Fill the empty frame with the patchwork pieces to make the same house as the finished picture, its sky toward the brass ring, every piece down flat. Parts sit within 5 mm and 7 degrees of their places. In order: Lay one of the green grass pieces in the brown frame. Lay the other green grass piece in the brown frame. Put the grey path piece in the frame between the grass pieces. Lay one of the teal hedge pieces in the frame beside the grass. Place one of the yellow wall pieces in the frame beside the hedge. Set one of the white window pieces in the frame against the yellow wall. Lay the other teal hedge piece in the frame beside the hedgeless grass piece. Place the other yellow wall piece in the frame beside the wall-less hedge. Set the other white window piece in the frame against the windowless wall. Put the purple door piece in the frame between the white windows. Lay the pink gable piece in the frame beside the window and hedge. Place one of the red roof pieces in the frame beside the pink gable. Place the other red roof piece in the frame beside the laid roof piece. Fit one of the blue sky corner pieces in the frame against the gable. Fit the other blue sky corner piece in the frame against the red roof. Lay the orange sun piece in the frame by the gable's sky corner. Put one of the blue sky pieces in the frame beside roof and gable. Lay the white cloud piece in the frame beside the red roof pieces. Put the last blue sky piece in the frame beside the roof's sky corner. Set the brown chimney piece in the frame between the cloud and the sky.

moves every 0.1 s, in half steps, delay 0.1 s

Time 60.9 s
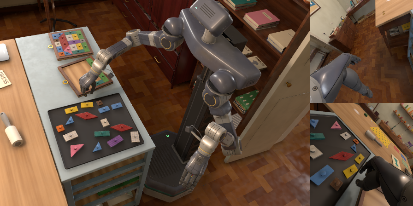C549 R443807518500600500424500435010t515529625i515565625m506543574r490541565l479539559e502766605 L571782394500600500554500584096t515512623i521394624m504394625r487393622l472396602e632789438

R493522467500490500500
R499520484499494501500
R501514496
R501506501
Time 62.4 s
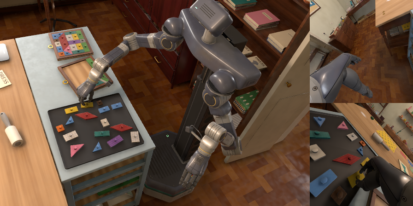C549 R442816512500600500429500430010t515529625i515565625m506543574r490540566l479539560e499769598 L571782394500600500554500584096t515512623i521394624m504394625r487393622l472396602e632789438

R503506500t500506500i500495500
Rt500505500i501495500
R501500501t500501500i500499500
Rt501505498i501495498m500500499r500500499l500501499
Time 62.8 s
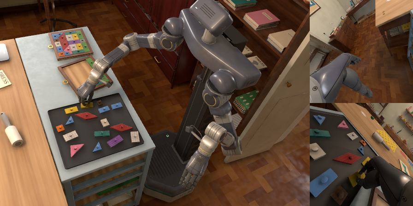C549 R442817512500600500429500430002t515534625i516560626m506543574r490540566l479539560e499769598 L571782394500600500554500584096t515512623i521394624m504394625r487393622l472396602e632789438

Rt501508497i501492497m500500497r500500497l500500497
R501494501
R503484503m500500497r500500497l501500497
R503468509500504500500m500500497r500500497
R503458517500510500500m500500497r500500497l501501498
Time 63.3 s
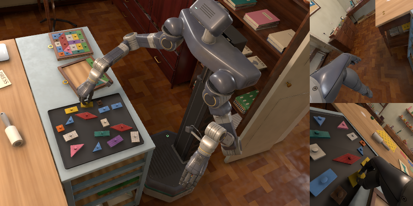C549 R442815512500600500428500430001t515535624i516560625m506544570r490540562l479539556e499769599 L571782394500600500554500584096t515512623i521394624m504394625r487393622l472396602e632789438

R504456538500522500500
R507460558500534500500m500500497r500501498l500501498
R509470572500542500500e534504534
R511484579500546500500e539508531
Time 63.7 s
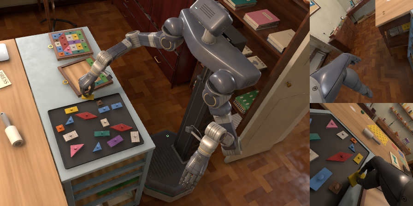C549 R443806521500600500416500446001t515535624i516560625m506544567r490540560l479540554e502768603 L571782394500600500554500584096t515512623i521394624m504394625r487393622l472396602e632789438

R511494582500548500500m500501498r500501498l500501499e544514527
R509498581500548500500
R509500581501546499500
R509500581501546499500
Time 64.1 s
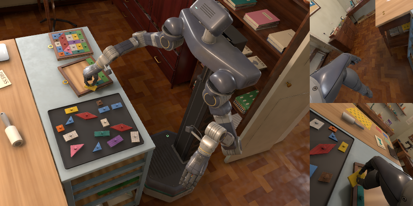C549 R445805539500600499402499479002t515535624i516560625m506545565r490541558l479541553e512771609 L571782394500600500554500584096t515512623i521394624m504394625r487393622l472396602e632789439

R509500581500548500500
R511502579500546500500e534510512
R511504574501542499500
R508506565501538499500
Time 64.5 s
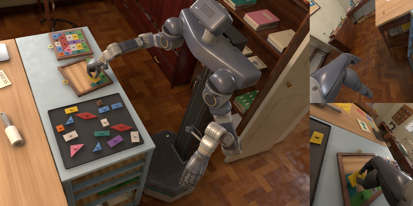C549 R447806557500600499401500514002t515535624i516560625m506545565r490541558l479541553e521774612 L571782394500600500554500584096t515512623i521394624m504394625r487393622l472396602e632789438

R505510551500530500500
R504512538501522501500
R504512521503512500500
R504510510501506499500
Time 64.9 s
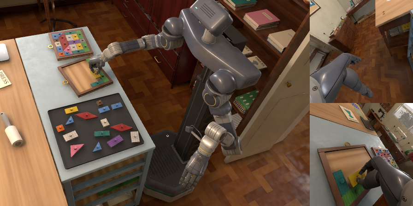C549 R448808567500600500406500534002t515535624i516560625m506545565r490541558l479541553e526777612 L571782394500600500554500584096t515512623i521394624m504394625r487393622l472396602e632789438

R501506504
hold
hold
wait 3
R501500499
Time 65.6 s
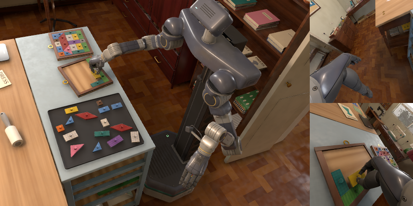C549 R448809567500600500406500535002t515535624i516560625m506545565r490541558l479541553e527778612 L571782394500600500554500584096t515512623i521394624m504394625r487393622l472396602e632789438

hold
hold
hold
R503498500
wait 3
R504508501
R504516501
R503518503
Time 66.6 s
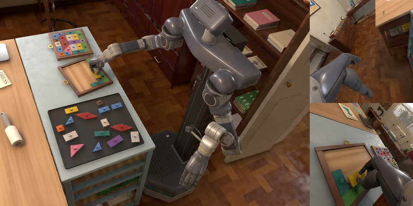C549 R448810567500600500406500535002t515535624i516560625m506545565r490541558l479541553e527778612 L571782394500600500554500584096t515512623i521394624m504394625r487393622l472396602e632789438

R501518501e506500503
R501516501
R501510501
R507506499
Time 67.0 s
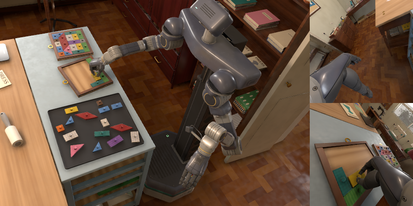C549 R448814567500600500406500535002t515535624i516560625m506545565r490541558l479541553e528779612 L571782394500600500554500584096t515512623i521394624m504394625r487393622l472396602e632789438

R513502499
hold
R506500500
R503502500
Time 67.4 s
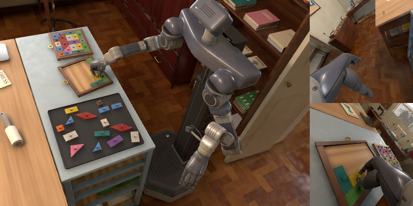C549 R449815567500600500407500536001t515536624i516560625m506545565r490541558l479541553e530779612 L571782394500600500554500584096t515512623i521394624m504394625r487393622l472396602e632789438

hold
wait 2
R503498500t500503499i500496499
Rt500499500i500499500
R503498500t500498500i500501500
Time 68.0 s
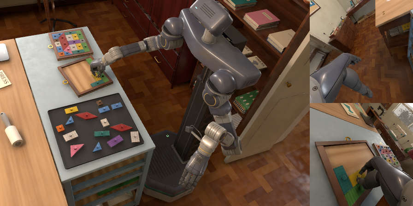C549 R449815567500600500406500535002t515535624i515561626m506545565r490541558l479541553e530779612 L571782394500600500554500584096t515512623i521394624m504394625r487393622l472396602e632789438

R503496500t500497500i500503500
R503490497t500496500i500504500
R501482496500498500500
R502472484499496501500t500497500i500501500m500500502r500500501l500500501
R502466470499494501500t500498500m500499505r500500502
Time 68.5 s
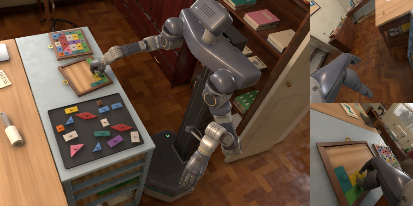C549 R449813566500600500406500535008t515531624i516565626m506545565r490541558l479541552e529779612 L571782394500600500554500584096t515512623i521394624m504394625r487393622l472396602e632789438

R503468446500490500500m500500504r500499506l501497503
R505472425500486500500t500499500m500499506l501498504e444490480
R509480410500482500500m500500505r500499504l500499502e441492471
R512488401500480500500m500499504l500500502e442496461
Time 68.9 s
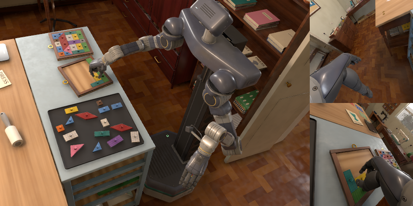C549 R450807555500600500404500528010t515530624i516565626m506544570r491540563l479539556e520777609 L571782394500600500554500584096t515512623i521394624m504394625r487393622l472396602e632789438

R518496398500478500500m500500502r500500502l500500502e445498456
R522498400500478500500e450500454
R529498401500478500500l500500502e454500450
R532498401499478501500e457500447
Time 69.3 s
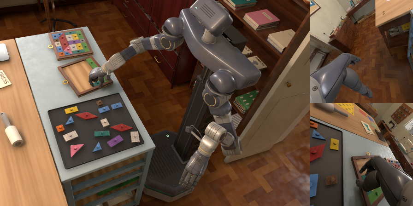C549 R453805533500600500401500512010t515529624i516565626m506543574r491540565l479539558e508777600 L571782394500600500554500584096t515512623i521394624m504394625r487393622l472396602e632789438

R538500404499476501500e461500446
R543500407500476500500e464498443
R549498410500478500500e469498440 L501498501
R553498411499478499500e472498438
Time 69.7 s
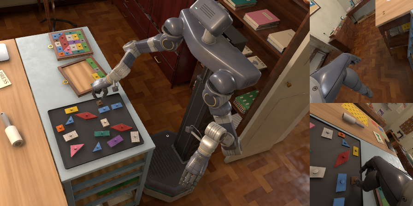C549 R461805512500600501400500494010t515529624i516565626m506543574r491540566l479539559e499777588 L571782394500600500554500584096t515512623i521394624m504394625r487393622l472396602e632789438

R560500416499476499500e477500439
R564500420499476501500e481500440
R570500423499476501500e485500439
R574500427500476500500e488498436
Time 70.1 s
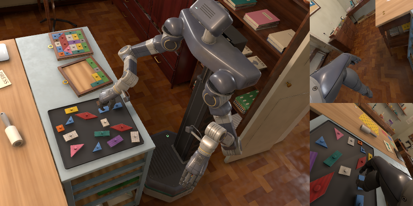C549 R473805493500600500403500477010t515529624i516565626m506543574r491540566l479539559e494776574 L571782394500600500554500584096t515512623i521394624m504394625r487393622l472396602e632789438

R577498433499478499500e492498435
R580498436499478499500e498498435
R584502440500478500500e502500434
R585504444500478500500e506500435
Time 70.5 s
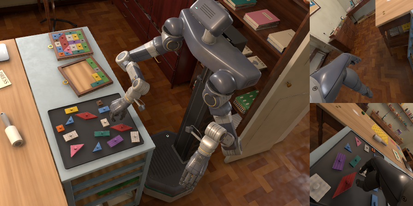C549 R490805477500600500408500461010t515529624i516565626m506543574r491540566l479539559e492776560 L571782394500600500554500584096t515512623i521394624m504394625r487393622l472396602e632789438

R581508454499480499500e510502445
R571512464497484500500e512504455
R554520475499488501500
R537522483500492500500
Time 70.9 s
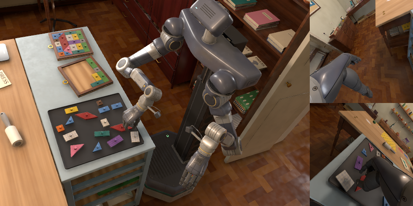C549 R507807466500600500415500448010t515529624i516565626m506543574r491540566l479539559e494776547 L571782394500600500554500584096t515512623i521394624m504394625r487393622l472396602e632789438

R520518492499496499500
R507514499
hold
hold
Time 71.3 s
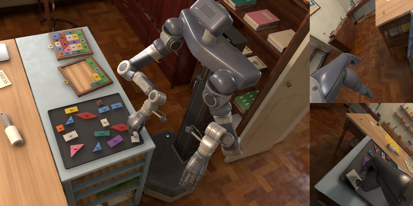C549 R512812463500600500417500445010t515529624i516565626m506543574r491540566l479539559e496778544 L571782394500600500554500584096t515512623i521394624m504394625r487393622l472396602e632789438

hold
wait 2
R501500504
hold
R501498504
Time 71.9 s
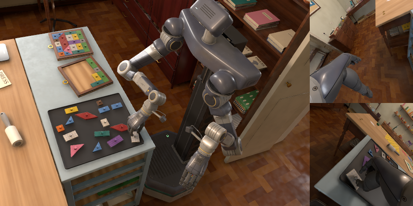C549 R512812463500600500417500445010t515529624i516565626m506543574r491540566l479539559e496778545 L571782394500600500554500584096t515512623i521394624m504394625r487393622l472396602e632789438

hold
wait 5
R500514503
R500526503
R500524503
